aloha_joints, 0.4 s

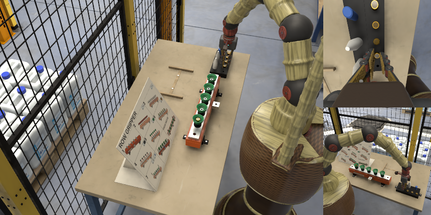R joints 37 34 34 75 0 36 34, 539 -381 874, 1 -1 -100, -94 -33 0, 16. Torso joints 303. Base. Camera -142 1054 2136, 44 -54 -72, -79 -61 -2
[0.644, 0.595, 0.600, 1.312, -0.001, 0.621, 0.587, 0.12, 0.303, 0.000, 0.000, 0.000]

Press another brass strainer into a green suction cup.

[0.644, 0.573, 0.596, 1.324, -0.001, 0.634, 0.587, 0.06, 0.303, 0.000, 0.000, 0.000]
